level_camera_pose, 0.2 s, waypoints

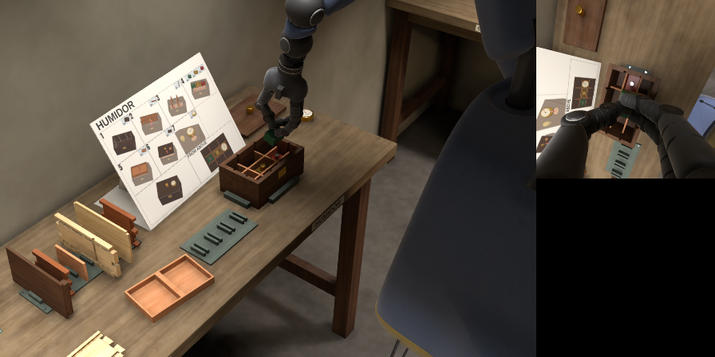R 21 1003 1504, -17 97 16, 89 21 -39, 0, tips 0 -11 175, 15 1 174, -15 15 178. Base. Camera 1175, 0 62 79, 100 0 0
R505751626483597516589521461000t500500500i500500500m500500500 B500500500

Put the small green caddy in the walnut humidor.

R494753617498600504593504462000t500515493i500495498m500481492
